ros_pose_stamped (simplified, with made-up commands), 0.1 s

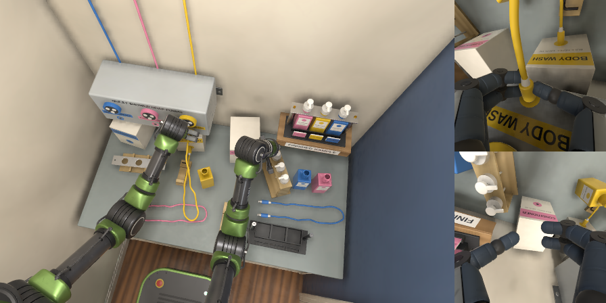R 701 -279 1081, 21 11 -97, -48 88 0, 28, tips 0 -23 129, 12 22 131, -12 22 131. L 749 10 1023, 28 -35 -90, 18 94 -31, 8, tips 0 10 124, 12 -14 129, -12 -15 130. Base. Camera 251 -248 2173, 37 8 -93, 19 -98 -1
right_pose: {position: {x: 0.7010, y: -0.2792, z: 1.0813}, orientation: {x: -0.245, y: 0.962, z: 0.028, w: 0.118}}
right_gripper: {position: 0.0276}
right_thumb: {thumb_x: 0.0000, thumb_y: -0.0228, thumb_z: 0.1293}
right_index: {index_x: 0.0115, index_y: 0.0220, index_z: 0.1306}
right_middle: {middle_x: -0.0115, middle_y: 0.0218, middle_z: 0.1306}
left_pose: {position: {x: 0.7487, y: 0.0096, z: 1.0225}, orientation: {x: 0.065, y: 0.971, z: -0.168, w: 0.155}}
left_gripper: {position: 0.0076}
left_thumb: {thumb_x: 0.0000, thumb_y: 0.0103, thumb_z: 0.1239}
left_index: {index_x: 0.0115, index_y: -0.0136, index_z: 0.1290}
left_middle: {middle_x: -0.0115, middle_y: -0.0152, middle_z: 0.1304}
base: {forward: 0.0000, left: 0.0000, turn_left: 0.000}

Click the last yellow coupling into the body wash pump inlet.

right_pose: {position: {x: 0.7027, y: -0.2790, z: 1.0802}, orientation: {x: -0.245, y: 0.962, z: 0.028, w: 0.117}}
right_gripper: {position: 0.0280}
right_thumb: {thumb_x: 0.0000, thumb_y: -0.0230, thumb_z: 0.1294}
right_index: {index_x: 0.0115, index_y: 0.0223, index_z: 0.1307}
right_middle: {middle_x: -0.0115, middle_y: 0.0221, middle_z: 0.1307}
left_pose: {position: {x: 0.7611, y: 0.0129, z: 1.0237}, orientation: {x: 0.062, y: 0.971, z: -0.168, w: 0.156}}
left_gripper: {position: 0.0000}
left_thumb: {thumb_x: 0.0000, thumb_y: -0.0083, thumb_z: 0.1102}
left_index: {index_x: 0.0115, index_y: 0.0050, index_z: 0.1180}
left_middle: {middle_x: -0.0115, middle_y: 0.0073, middle_z: 0.1173}
